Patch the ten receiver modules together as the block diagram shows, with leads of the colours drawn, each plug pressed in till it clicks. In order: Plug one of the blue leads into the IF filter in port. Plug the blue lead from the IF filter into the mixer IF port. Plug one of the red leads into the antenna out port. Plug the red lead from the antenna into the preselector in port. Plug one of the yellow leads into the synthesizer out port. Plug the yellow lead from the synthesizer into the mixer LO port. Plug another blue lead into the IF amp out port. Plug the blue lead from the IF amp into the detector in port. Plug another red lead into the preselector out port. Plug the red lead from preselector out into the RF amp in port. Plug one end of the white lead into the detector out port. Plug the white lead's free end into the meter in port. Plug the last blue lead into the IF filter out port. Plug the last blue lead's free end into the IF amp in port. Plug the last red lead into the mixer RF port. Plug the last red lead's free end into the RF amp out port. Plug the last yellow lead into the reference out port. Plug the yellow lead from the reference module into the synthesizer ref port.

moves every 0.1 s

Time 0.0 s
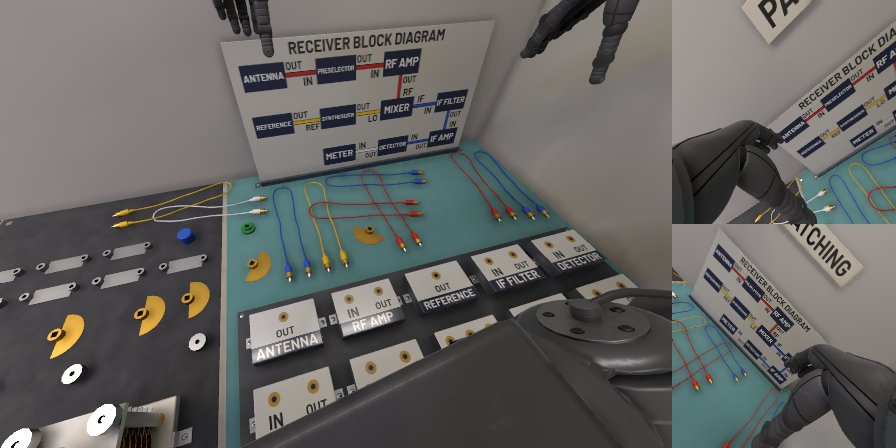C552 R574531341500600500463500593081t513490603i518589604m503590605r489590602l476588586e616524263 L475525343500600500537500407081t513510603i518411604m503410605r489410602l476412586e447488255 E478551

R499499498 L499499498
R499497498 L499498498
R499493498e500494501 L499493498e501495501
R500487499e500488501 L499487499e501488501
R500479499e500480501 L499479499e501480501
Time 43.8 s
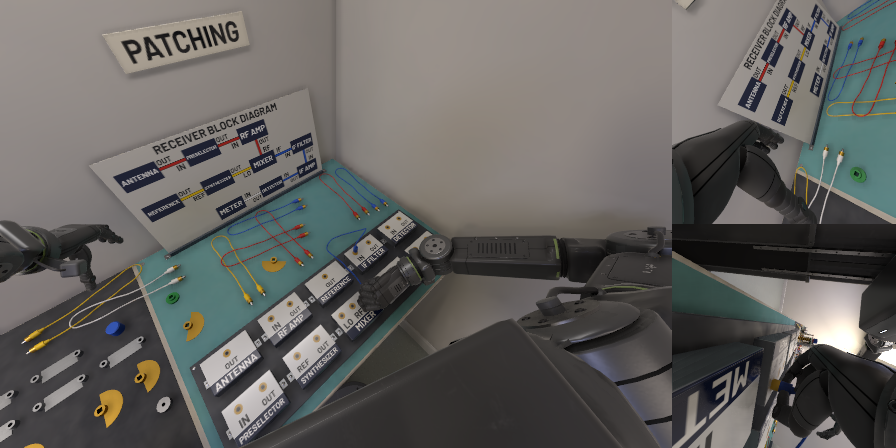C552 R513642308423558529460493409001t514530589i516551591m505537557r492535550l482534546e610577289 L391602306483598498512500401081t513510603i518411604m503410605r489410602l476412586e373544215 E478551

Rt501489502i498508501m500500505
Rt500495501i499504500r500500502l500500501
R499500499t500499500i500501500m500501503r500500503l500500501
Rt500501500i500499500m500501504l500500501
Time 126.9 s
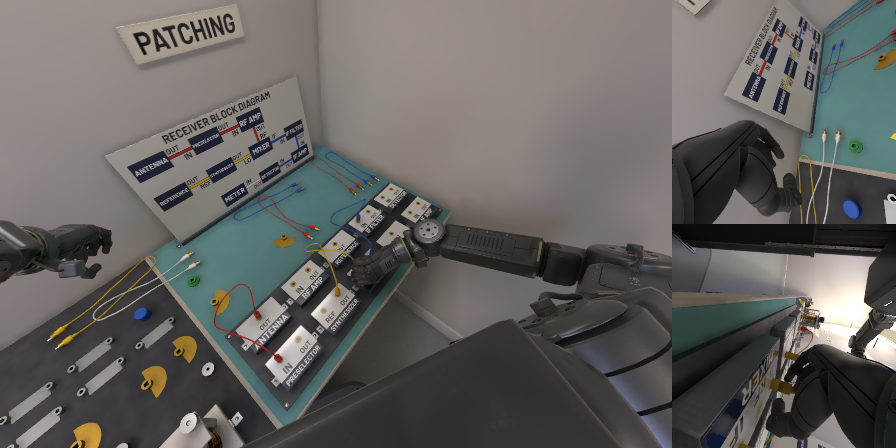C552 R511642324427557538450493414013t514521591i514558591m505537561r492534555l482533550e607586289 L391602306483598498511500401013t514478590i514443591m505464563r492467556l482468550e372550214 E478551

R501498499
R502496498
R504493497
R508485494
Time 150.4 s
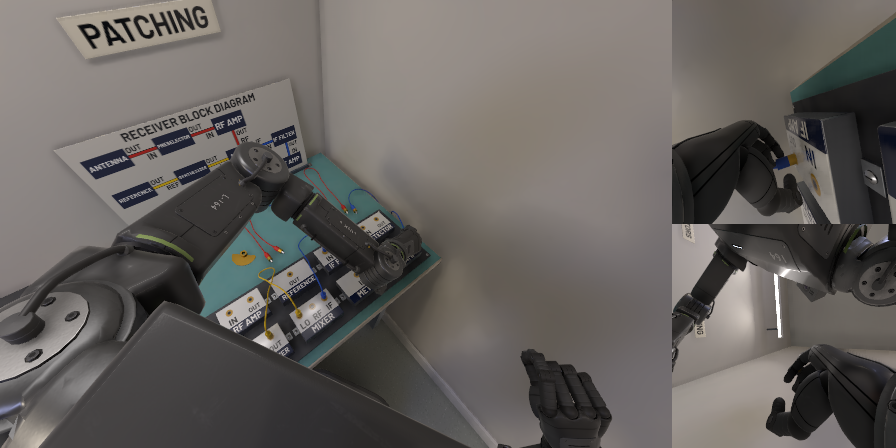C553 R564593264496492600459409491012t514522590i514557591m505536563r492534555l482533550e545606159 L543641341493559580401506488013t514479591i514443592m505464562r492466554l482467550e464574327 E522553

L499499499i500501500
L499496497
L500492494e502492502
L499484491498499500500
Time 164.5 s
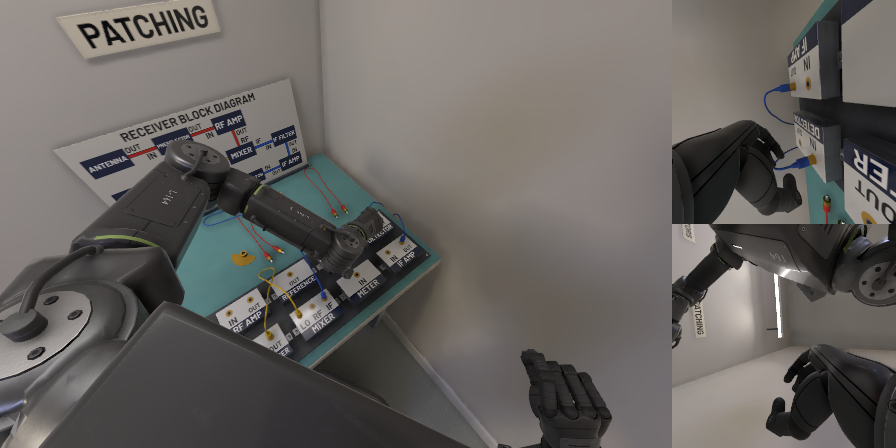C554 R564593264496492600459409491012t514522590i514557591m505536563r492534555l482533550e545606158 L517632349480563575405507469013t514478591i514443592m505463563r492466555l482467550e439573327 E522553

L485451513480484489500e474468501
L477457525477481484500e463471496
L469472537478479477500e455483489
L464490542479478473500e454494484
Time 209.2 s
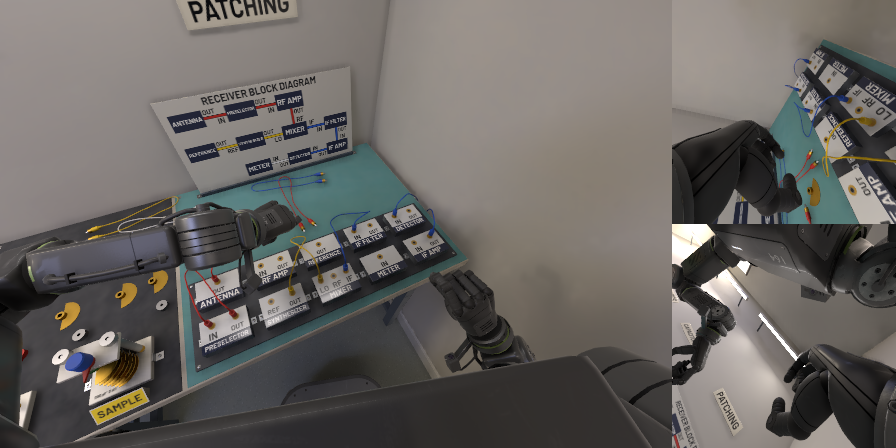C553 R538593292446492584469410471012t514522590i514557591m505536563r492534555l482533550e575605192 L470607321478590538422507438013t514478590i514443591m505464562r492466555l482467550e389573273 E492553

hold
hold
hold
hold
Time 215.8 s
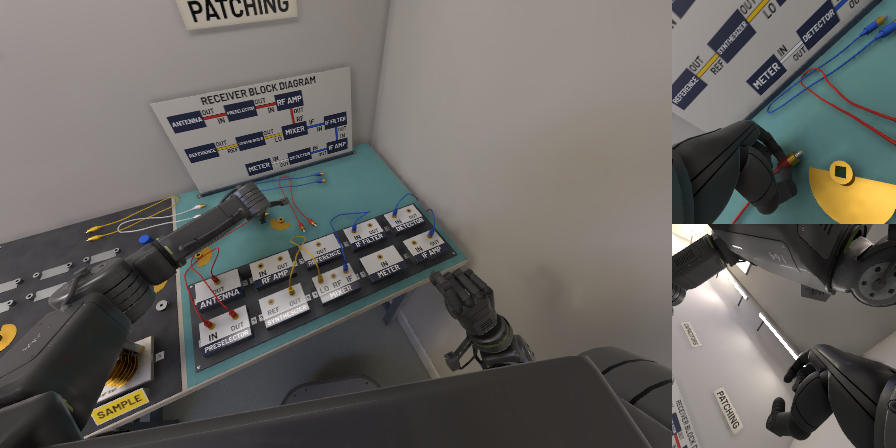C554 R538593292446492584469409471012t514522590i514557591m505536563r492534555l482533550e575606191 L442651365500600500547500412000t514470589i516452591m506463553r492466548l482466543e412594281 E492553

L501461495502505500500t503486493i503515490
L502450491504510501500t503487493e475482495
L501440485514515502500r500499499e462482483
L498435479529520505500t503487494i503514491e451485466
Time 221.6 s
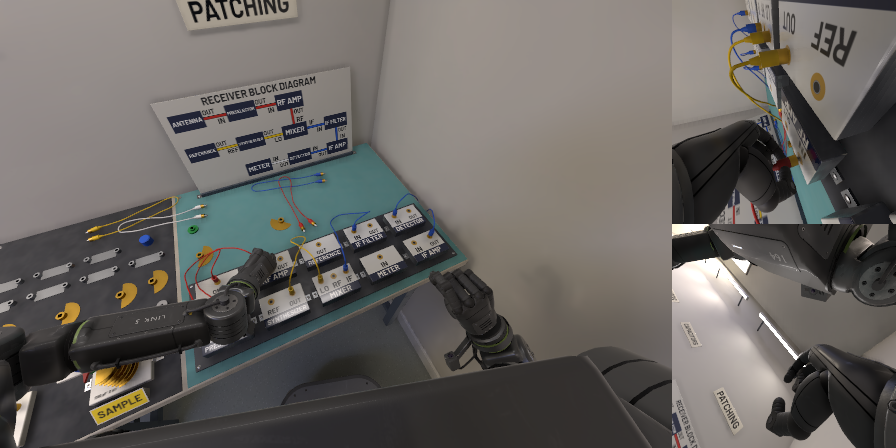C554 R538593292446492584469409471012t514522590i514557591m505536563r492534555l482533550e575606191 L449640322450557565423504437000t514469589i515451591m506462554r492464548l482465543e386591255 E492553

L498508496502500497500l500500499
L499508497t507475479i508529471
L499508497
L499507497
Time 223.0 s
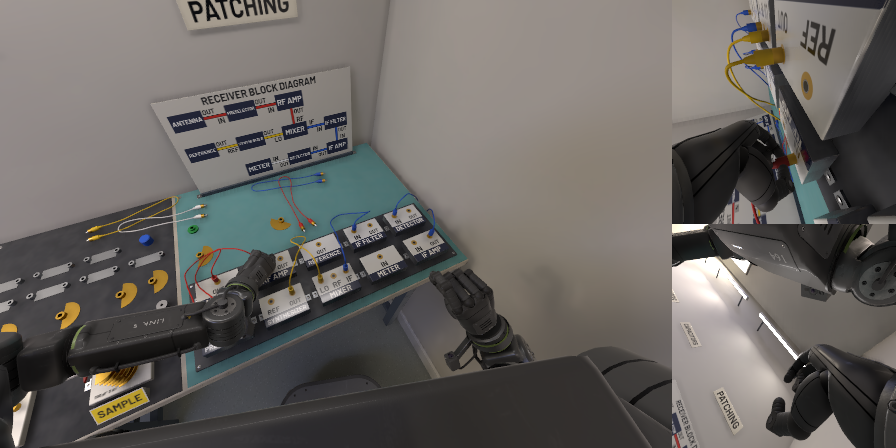C554 R538593292446492584469409471012t514522590i514557591m505536563r492534555l482533550e575606191 L449641322451557566423507437000t513467589i515449591m506463555r492465549l482466544e386591254 E492553

Lt501512504i499494501m500499506r500501506l500501504
L499500500t501512503i499493500m500499504
Lt500505500i499496500m499499504r500500502l500500501
Li500499500l500500501
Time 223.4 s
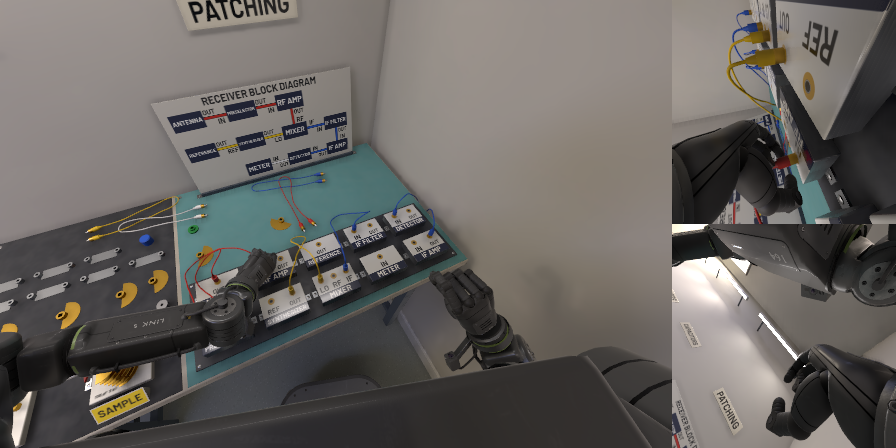C553 R538593292446492584469409471012t514522590i514557591m505536563r492534555l482533550e575606192 L449641322451557566423507437014t515479592i515443591m506463560r492466554l482467548e386591254 E492553

Lt500499499m500500504r500500501l500500501
L500500501i500501500m500500504l500500501
L500499500m500500504
L501496498
L503492496m500499503l501500501
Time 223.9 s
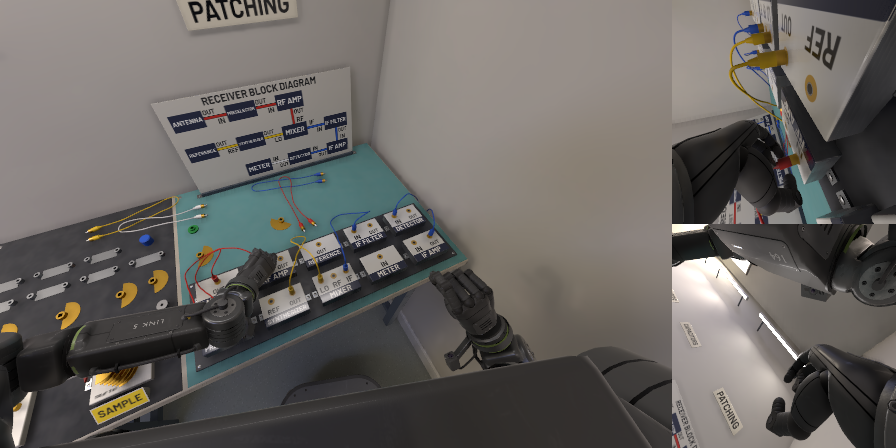C553 R538593292446492584469409471012t514522590i514557591m505536563r492534555l482533550e575606192 L449640322451557566423507437013t514479591i514443591m505464564r492466555l482467549e386591254 E492553

L504483494499498499500
L503474493497496498500m500500499
L495463499494491496500e495485509
L485456509491486493500m500500498
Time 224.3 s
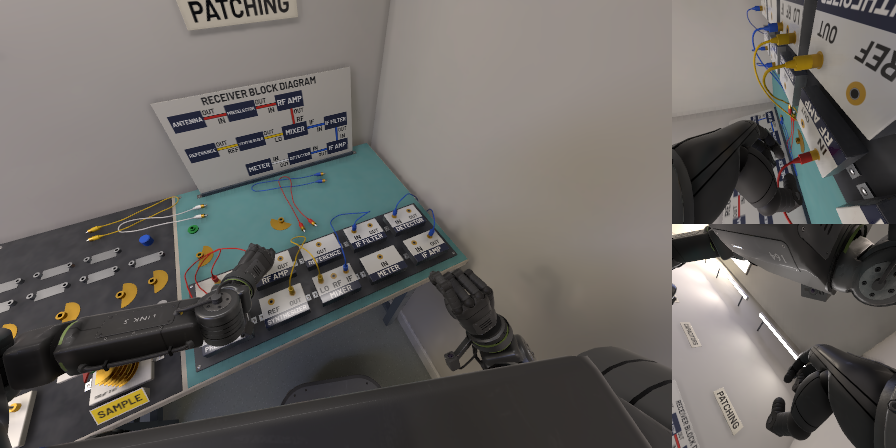C553 R538593292446492584469409471012t514522590i514557591m505536563r492534555l482533550e575606192 L449633320450560562426507434013t514478591i514443591m505463564r492466555l482467550e385589254 E492553

L471454524487480488500
L458458536486475484500
L446468546488472481500
L439478550493471480500
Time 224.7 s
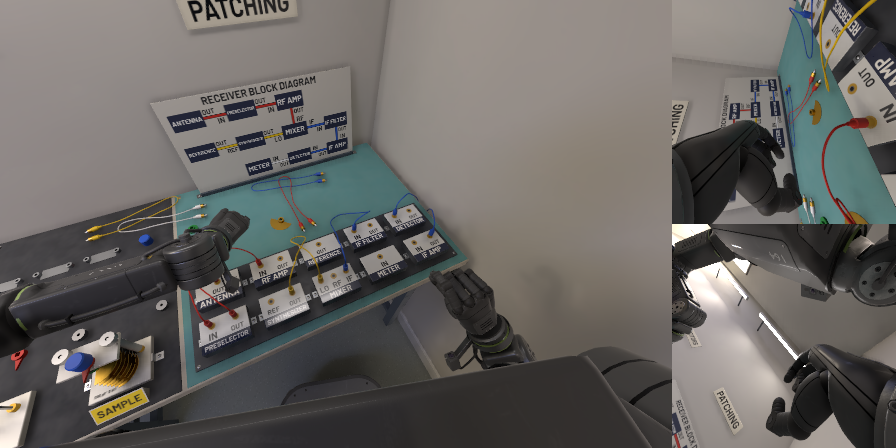C554 R538593292446492584469409471012t514522590i514557591m505536563r492534555l482533550e575606191 L435619332448578536450507414013t515478591i514443591m505463563r492466555l482467550e382579257 E492553

L434487553500471479500
L432494554506471478500e496491497
L432501553510472477500e498497498
L434508551511473477500e502502502
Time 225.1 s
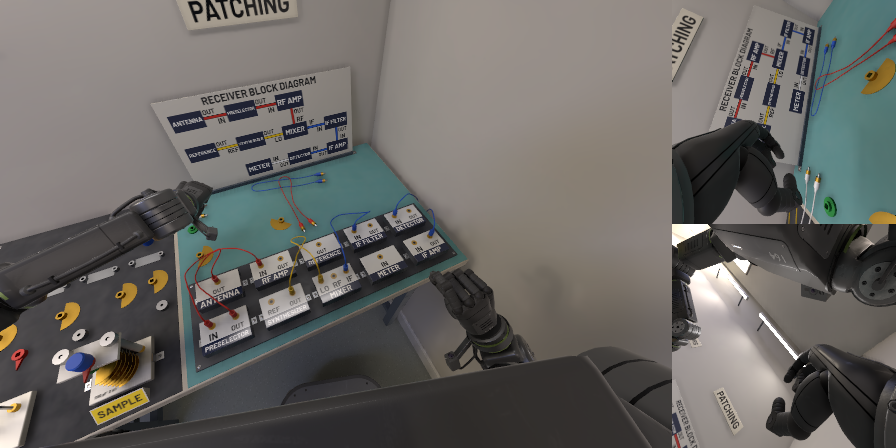C554 R538593292446492584469409471012t514522590i514557591m505536563r492534555l482533550e575606191 L416617347458587525479518404013t515478591i514443591m505463563r492466555l482467550e380576257 E492553

L438521546506474474500
L444533542497475471500
L455547534487477470500
L466553527480480472500
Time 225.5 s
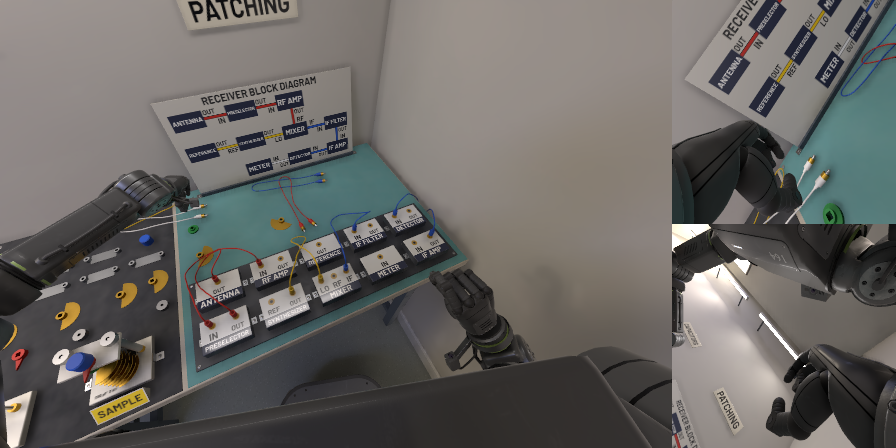C554 R538593292446492584469409471012t514522590i514557591m505536563r492534555l482533550e575606191 L396629363485598511517514403013t515478591i514443591m505463563r492466555l482467550e384578262 E492553

L479551517484486479500
L488543510491491487500
L495532503
L498522499500498499500
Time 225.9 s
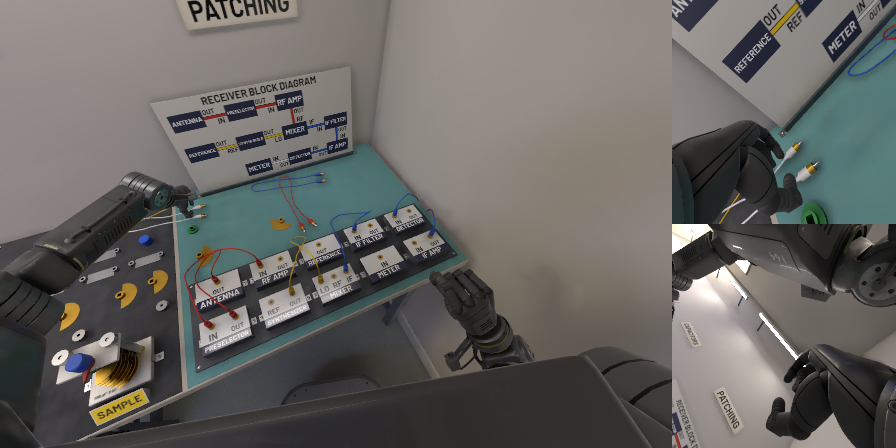C554 R538593292446492584469409471012t514522590i514557591m505536563r492534555l482533550e575606191 L392643366500600499529499404013t515478591i514443591m505463563r492466555l482467550e391582270 E492553

L500512499
hold
hold
hold
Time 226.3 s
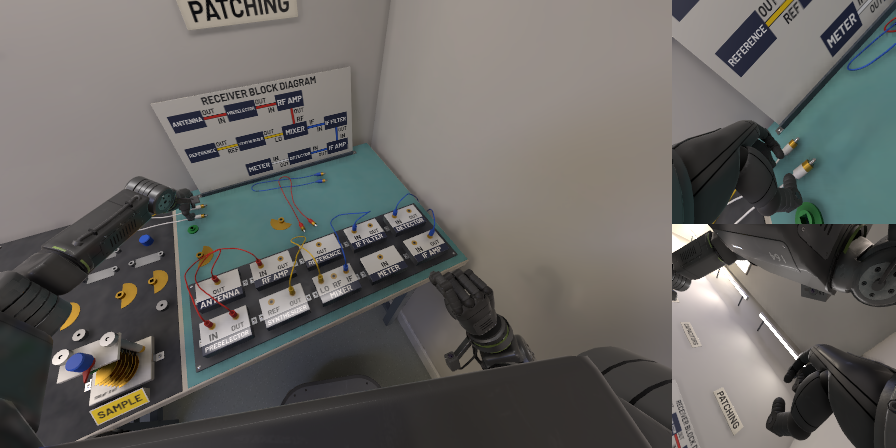C554 R538593292446492584469409471012t514522590i514557591m505536563r492534555l482533550e575606191 L392645366500600500529500404013t515478591i514443591m505463563r492466555l482467550e392584270 E492553

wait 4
L501499499
hold
hold
L501503499502500500500t500498499i500502499
L502508499505500501500t500492497i501508497m500500498r500500498l500500499
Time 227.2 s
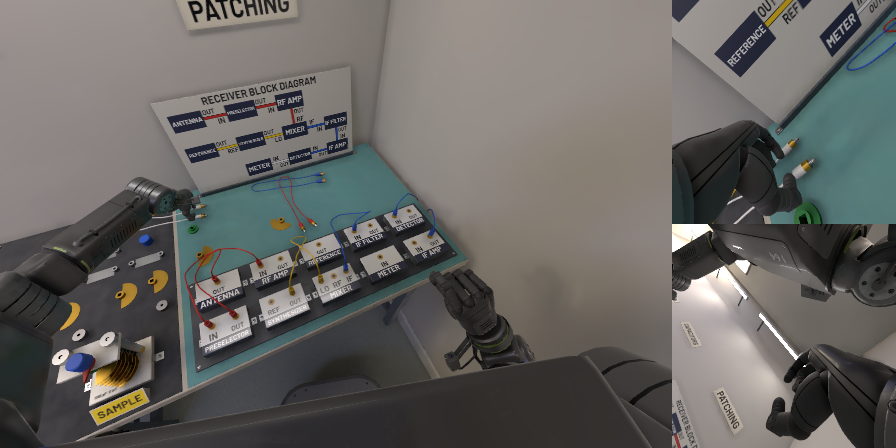C554 R538593292446492584469409471012t514522590i514557591m505536563r492534555l482533550e575606191 L392646366500600501529501404011t515477590i514444591m505463563r492466555l482467550e392584270 E492553

L503512499506500501500t500497499i500502499m500500499r500501500l500501500
L503512499505500501500t501492497i501507497m500500498r500500499l500500499
L502511500503500501500t500503502i499497502m500500501r500500501l500500501
L501510500
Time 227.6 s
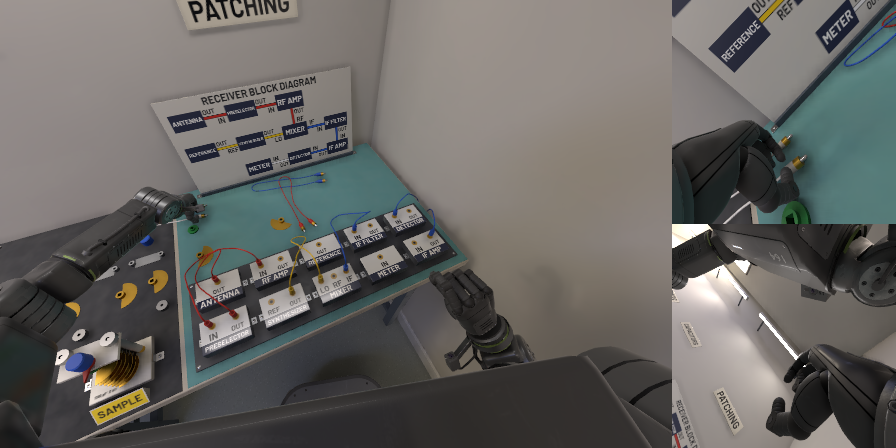C554 R538593292446492584469409471012t514522590i514557591m505536563r492534555l482533550e575606191 L393650366498600506529506404005t515473589i515448590m505463561r492466555l482467550e392586269 E492553

L501508500i499496502
hold
L500503499
hold
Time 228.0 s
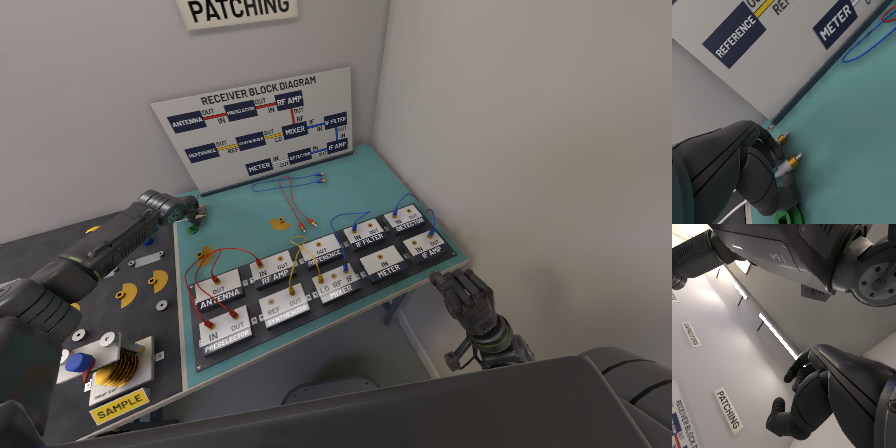C554 R538593292446492584469409471012t514522590i514557591m505536563r492534555l482533550e575606191 L393652366498600506529506404010t515476591i515445591m505463562r492466556l482467550e393587269 E492553

L500500499
Lt500497500i500503500
Lt500495500i501505500
hold
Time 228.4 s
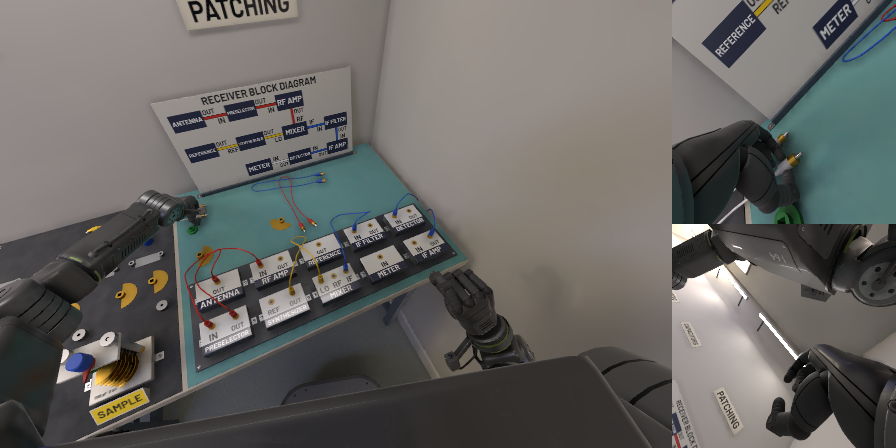C554 R538593292446492584469409471012t514522590i514557591m505536563r492534555l482533550e575606191 L392652366498600506529506404005t515473591i515449592m505463562r492466556l482467550e393587269 E492553

Li501505500
Li500505500
Lt500498498i500505498l500500499
Lt502487492i503513491m500500498r500500498l500500498
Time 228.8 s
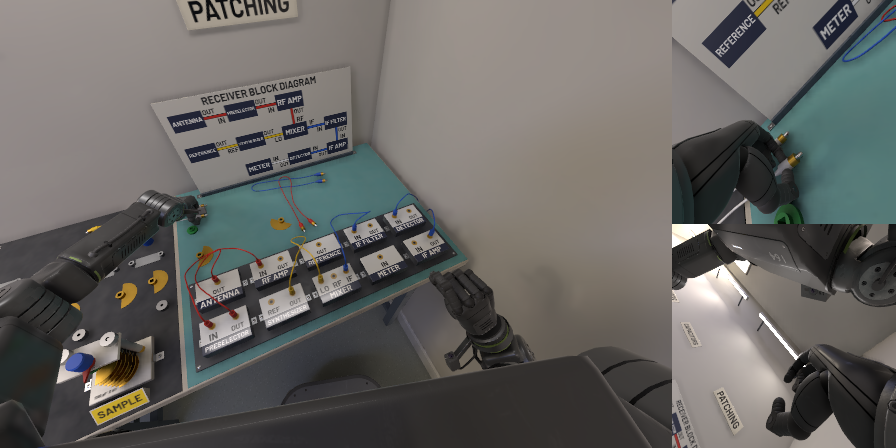C554 R538593292446492584469409471012t514522590i514557591m505536563r492534555l482533550e575606191 L392652366498600506529506404002t514472590i515452592m505463562r492466555l482467550e393587269 E492553

Lt503478484i505520483m500500497
Lt504477484i505520483r500500497l501500498
Lt504476484i506522483m500500497l501500498
Lt504477486i505522483r500500498
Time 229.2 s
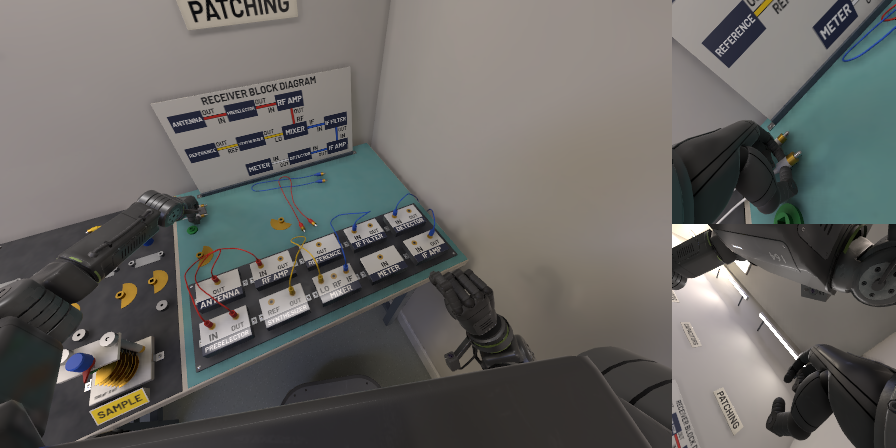C554 R538593292446492584469409471012t514522590i514557591m505536563r492534555l482533550e575606191 L392652366498600506529506404000t515469588i516452590m505463559r492466553l483467548e393587269 E492553

Lm500500497r500500498l500500498
Lt504478485i506523482r500500498
hold
Li506523481m500500498r500500498l500499498
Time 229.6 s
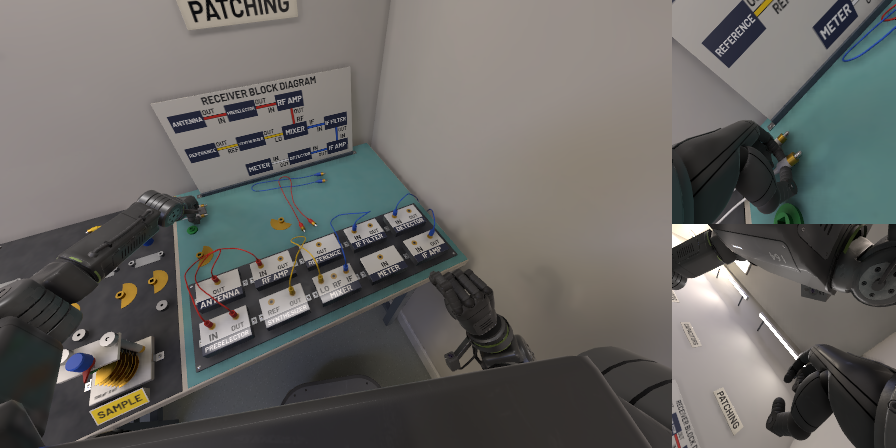C554 R538593292446492584469409471012t514522590i514557591m505536563r492534555l482533550e575606191 L392652366498600506529506404000t515469589i515452591m505463556r492467550l482467546e393587269 E492553

L501496499t503481488i505520484m500500498r500500498
L501492499t503483490i504518487m500500498
L501483500t503484491i504517488m500499498r500499499l500499499
L502472500501501500500t502486492i503516489l500499499e490487497
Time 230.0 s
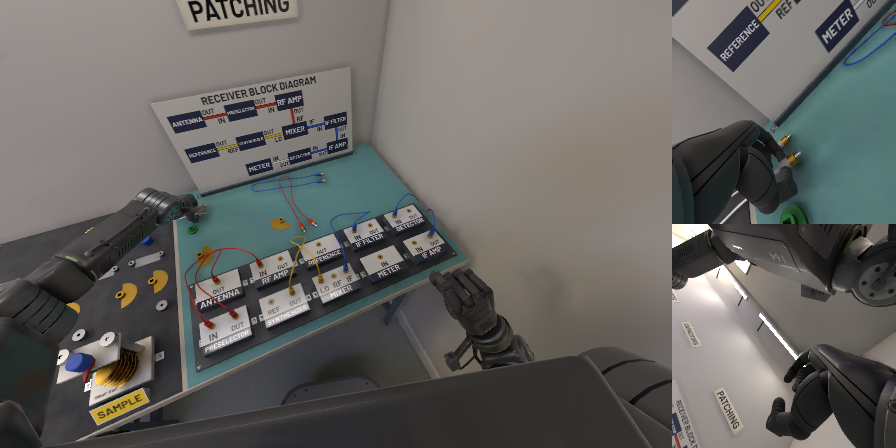C554 R538593292446492584469409471012t514522590i514557591m505536563r492534555l482533550e575606191 L393649366498600506529506404000t515470589i516452591m505463553r492466548l482466544e393587269 E492553

L505457501503504501500t502487493i503515490e485481494
L507441501507508502500r499499499
L512428502515512506500t502487494
L515417503524515510500t502488494i502514491
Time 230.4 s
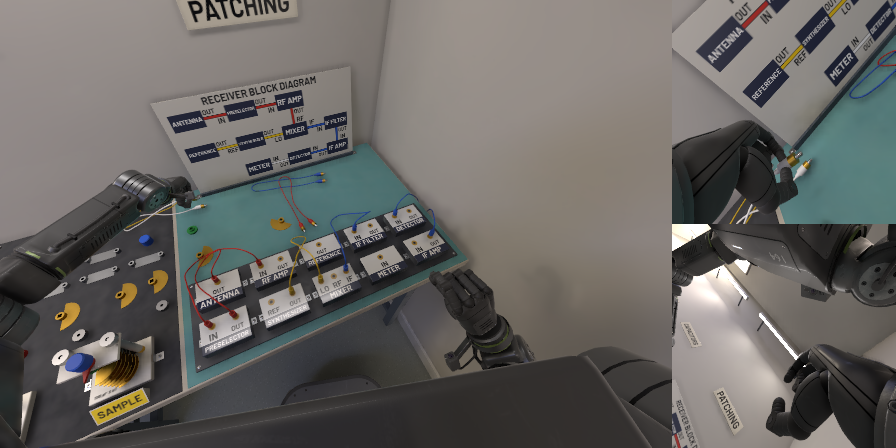C554 R538593292446492584469409471012t514522590i514557591m505536563r492534555l482533550e575606191 L395630367495598517520517404001t514471589i516453591m505462553r491465547l482465543e387580266 E492553

L519410504526518510500r500499499
L520405506518521508500i502513491
L519402507510522504500
L516401508504523502500e492457505
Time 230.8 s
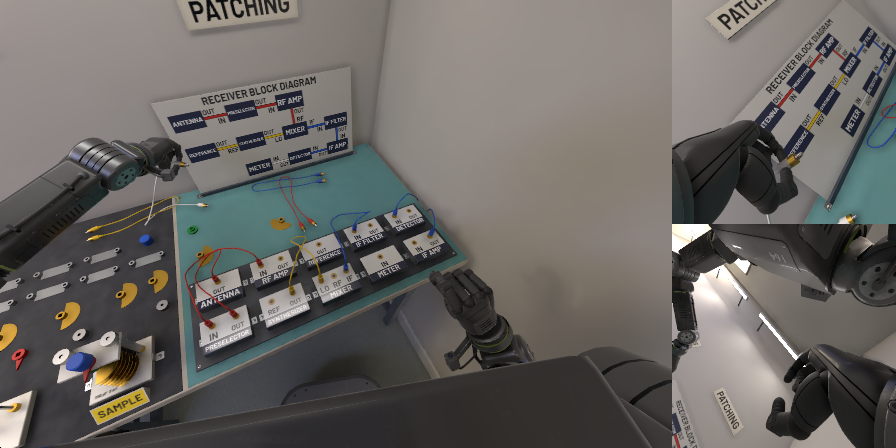C553 R538593292446492584469409471012t514522590i514557591m505536563r492534555l482533550e575606192 L400603370492593537499537407001t514471589i516453591m505462553r491464547l482465543e381572261 E492553

L511401506504525499500
L506400503505526496500
L502401500507526493500
L500402499509524490500
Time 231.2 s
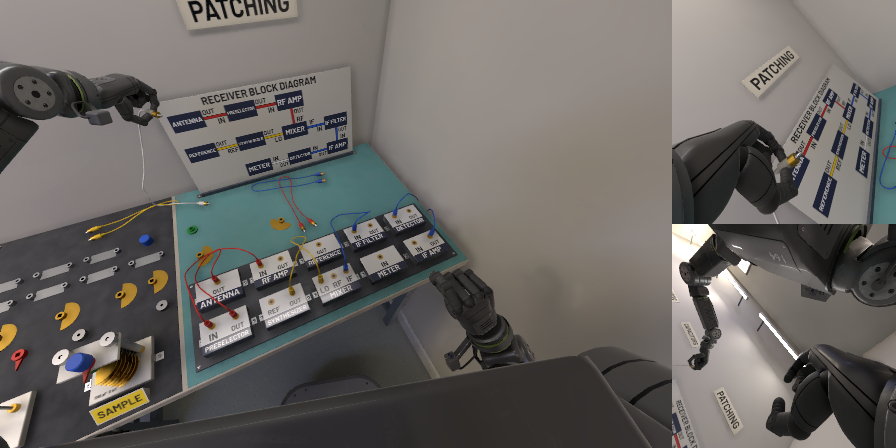C554 R538593292446492584469409471012t514522590i514557591m505536563r492534555l482533550e575606191 L403567372508590542472542414001t514471589i516453591m505462553r492464547l482465543e380560263 E492553

L499407498513521489500
L499411498517515489500
L500417497519509489500
L500422496520504490500e504486506
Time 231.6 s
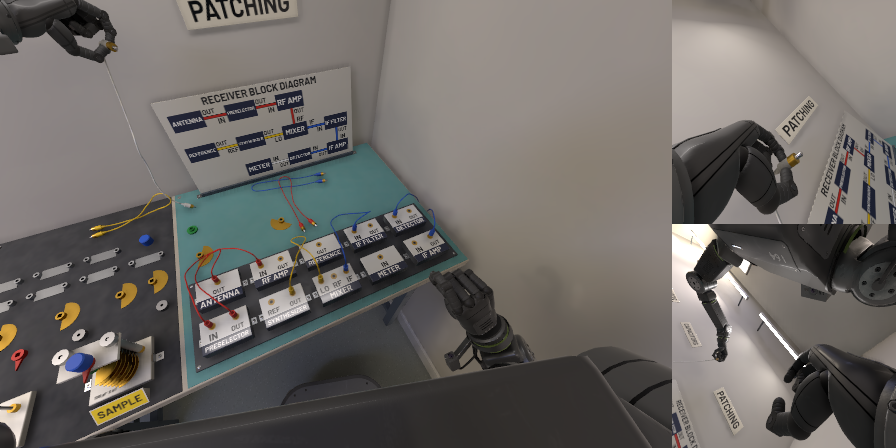C554 R538593292446492584469409471012t514522590i514557591m505536563r492534555l482533550e575606191 L403538372527579554465561429001t514471589i516453591m505462553r492464547l482465543e382554268 E492553

L502429496518502491500e504487505
L505438496516500493500e503487504
L512451496512500494500
L518464495508500496500
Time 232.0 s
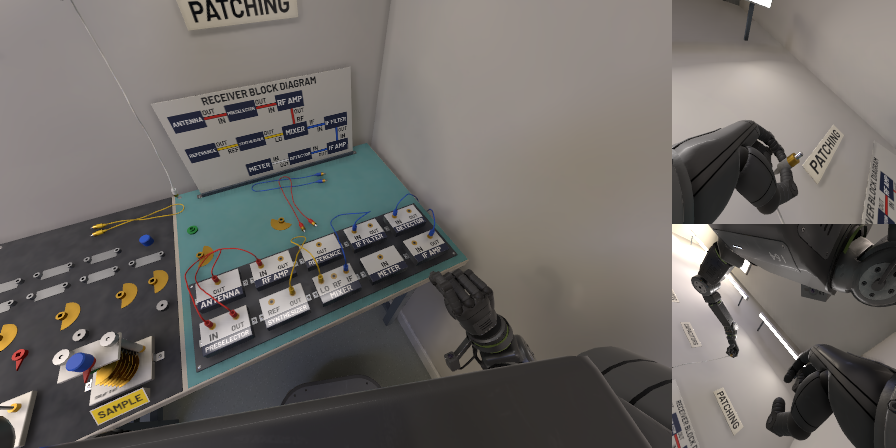C554 R538593292446492584469409471012t514522590i514557591m505536563r492534555l482533550e575606191 L405518371533567567470575440001t514471589i516453591m505462553r492464547l482465543e383550270 E492553

L523477494505500497500
L526488493t503488495
L526495493
L526499493
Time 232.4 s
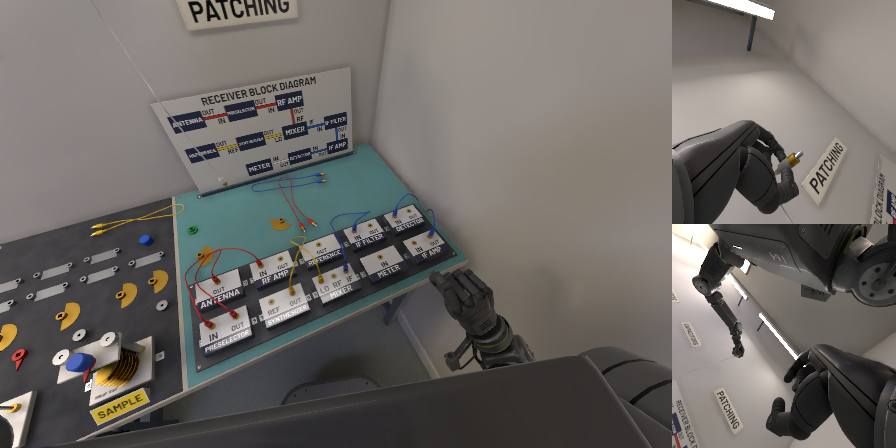C554 R538593292446492584469409471012t514522590i514557591m505536563r492534555l482533550e575606191 L413514370534564569471577443001t515471590i516453591m505462553r492464547l482465543e383549269 E492553

L526500494
L527500494
L527499494
L526499493
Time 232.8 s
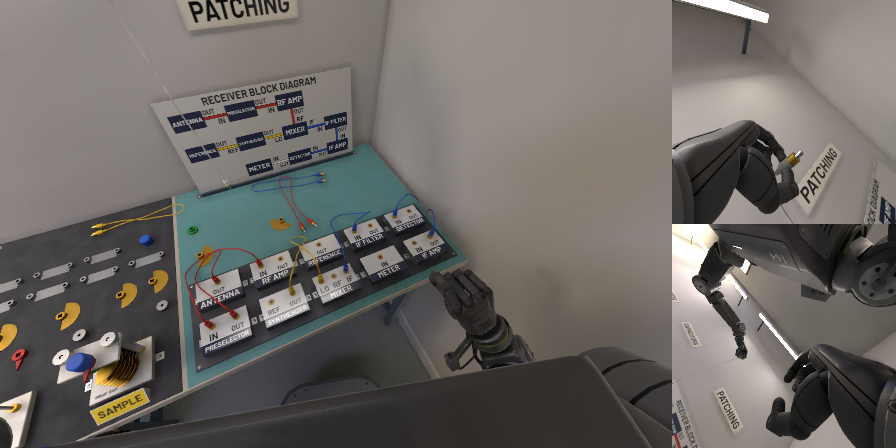C554 R538593292446492584469409471012t514522590i514557591m505536563r492534555l482533550e575606191 L420514368534564569472577443001t515471590i516453591m505462553r492464547l482465543e383549269 E492553

L526499493
L526499493e500495499
L527499494
L526499494
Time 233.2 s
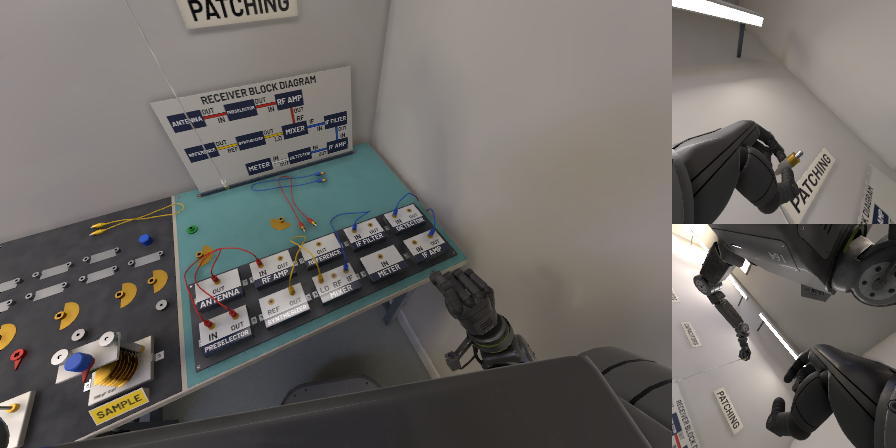C554 R538592292446492584469409471012t514522590i514557591m505536563r492534555l482533550e575606191 L429513366534564569472577443001t515471590i516453591m505462553r492464547l482465543e383547269 E492553

L524499494
L519499495
L513499496
L507499497
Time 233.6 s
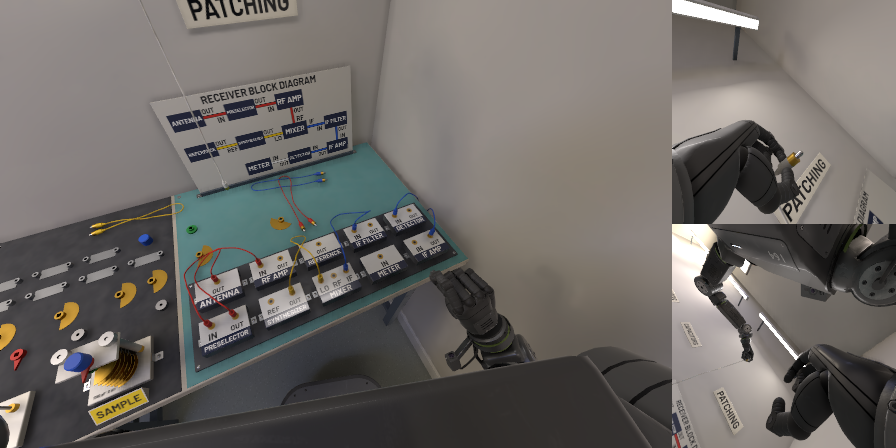C554 R538592292446492584469409471012t514522590i514557591m505536563r492534555l482533550e575606191 L435513365535564569472577443001t515471590i516453591m505462553r492464547l482465543e384546270 E492553

hold
hold
hold
B500500499
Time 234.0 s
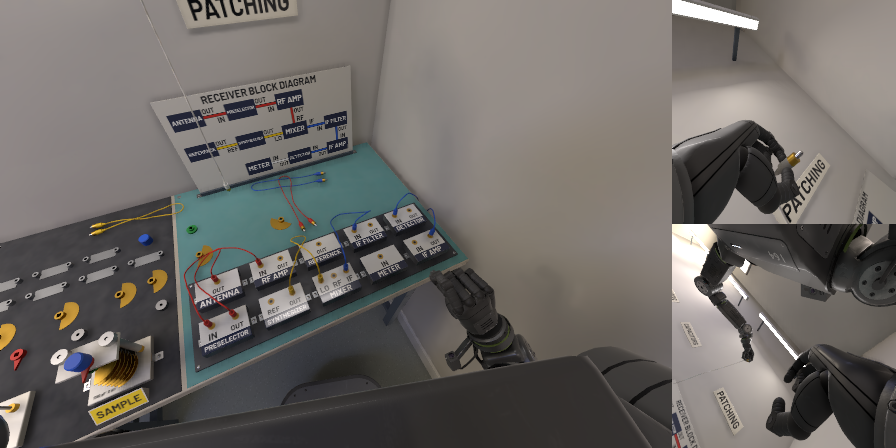C554 R538592292446492584469409471012t514522590i514557591m505536563r492534555l482533550e575606191 L436513365535564569471577443001t515471590i516453591m505462553r492464547l482465543e384546270 E492553

B501501493
B503503480
B506505464
L501500500 B509507450
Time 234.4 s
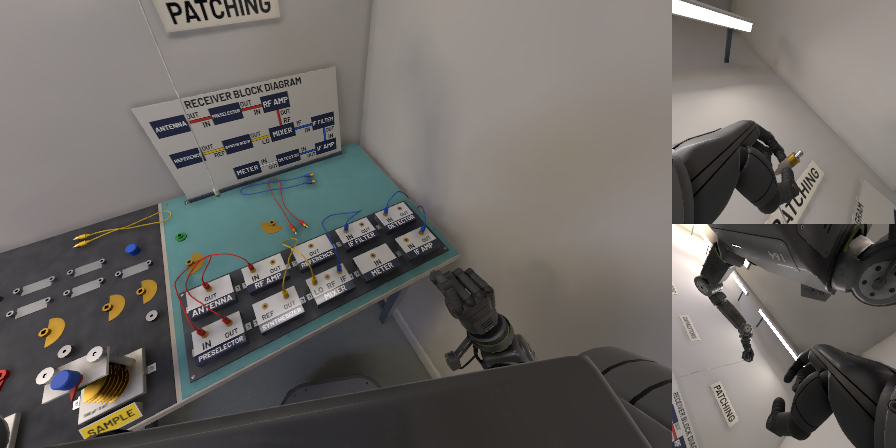C553 R538592292446492584469409471012t514522590i514557591m505536563r492534555l482533550e575606192 L436513365535564569471577443001t515471590i516453591m505462553r492464547l482465543e383546270 E492553

B511509439
B512511431
B513511425
B513511423
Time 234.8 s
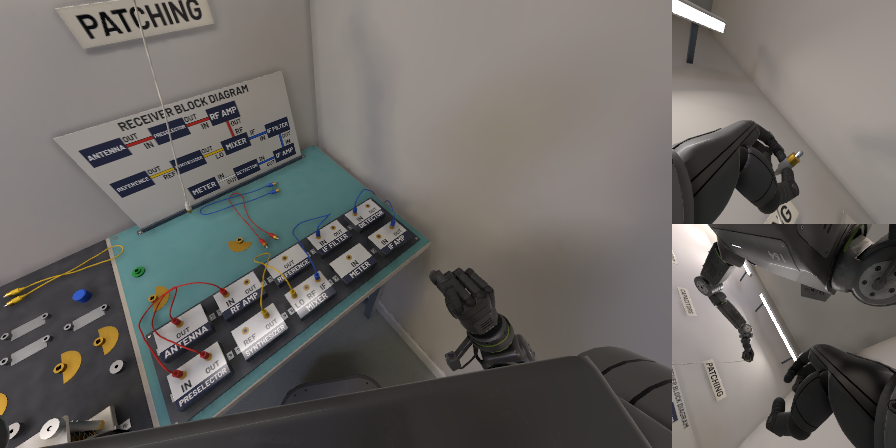C554 R538592292446492584469409471012t514522590i514557591m505536563r492534555l482533550e577606193 L436513365535564569471577443001t515471590i516453591m505462553r492464547l482465543e383546266 E492553

B513511424
B512510428
B511509435
B509508445
